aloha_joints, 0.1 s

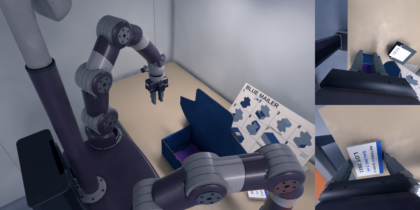R joints 29 48 22 102 0 8 -23, 371 -358 19, 0 0 -100, 10 99 0, 94. L joints 19 5 26 109 0 40 -109, 367 295 247, -1 0 -100, 100 0 -1, 28. Torso joints 807. Base. Camera -62 -437 951, 38 65 -66, 85 -53 -3
[0.335, 0.089, 0.454, 1.903, 0.001, 0.706, -1.910, 0.30, 0.499, 0.846, 0.380, 1.772, 0.007, 0.143, -0.403, 1.00, 0.807, 0.000, 0.000, 0.000]

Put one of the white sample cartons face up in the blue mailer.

[0.335, 0.088, 0.454, 1.903, 0.001, 0.706, -1.910, 0.30, 0.501, 0.856, 0.384, 1.765, 0.008, 0.135, -0.406, 1.00, 0.807, 0.000, 0.000, 0.000]
